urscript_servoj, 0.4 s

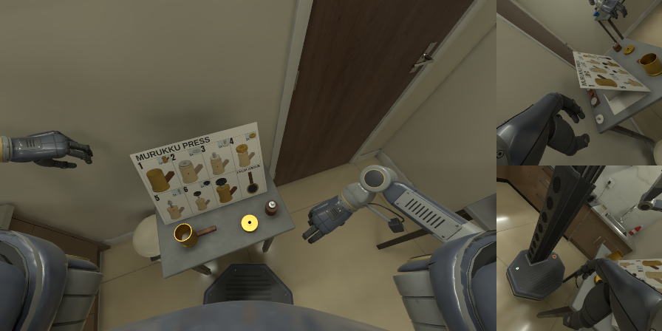R joints 85 61 -114 105 93 -79 -98, 264 -225 134, 0 0 -100, -49 87 0, 76, tips 15 1 125, 23 92 125, 6 92 126, -10 40 66, -21 39 60. L joints 86 59 -54 71 93 -96 -91, 420 491 284, 28 -1 -96, -43 89 -14, 28, tips 15 -25 125, 23 -68 126, 6 -68 125, -10 -40 66, -22 -39 60. Torso joints 704. Base. Head 0 57. Camera 102 1 762, 54 0 -84, 0 -100 0
servoj([1.4853, 1.0715, -1.9958, 1.8281, 1.6220, -1.3832, -1.7026]) # right
rq_move(54) # right
set_thumb([0.015, 0.001, 0.125]) # right
set_index([0.023, 0.092, 0.125]) # right
set_middle([0.006, 0.092, 0.126]) # right
set_ring([-0.010, 0.040, 0.066]) # right
set_little([-0.021, 0.039, 0.060]) # right
servoj([1.5069, 1.0236, -0.9461, 1.2378, 1.6229, -1.6735, -1.5820]) # left
rq_move(181) # left
set_thumb([0.015, -0.025, 0.125]) # left
set_index([0.023, -0.068, 0.126]) # left
set_middle([0.006, -0.068, 0.125]) # left
set_ring([-0.010, -0.040, 0.066]) # left
set_little([-0.022, -0.039, 0.060]) # left
set_torso([0.704])
set_base([0.000, 0.000, 0.0000])
set_head([0.0011, 0.9995])

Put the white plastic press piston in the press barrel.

servoj([1.4833, 1.0712, -1.9945, 1.8257, 1.6229, -1.3840, -1.7030]) # right
rq_move(53) # right
servoj([1.4860, 0.9957, -0.9548, 1.2343, 1.5967, -1.6328, -1.5815]) # left
set_index([0.023, -0.069, 0.126]) # left
set_middle([0.006, -0.068, 0.126]) # left
set_ring([-0.010, -0.040, 0.067]) # left
set_little([-0.021, -0.039, 0.060]) # left
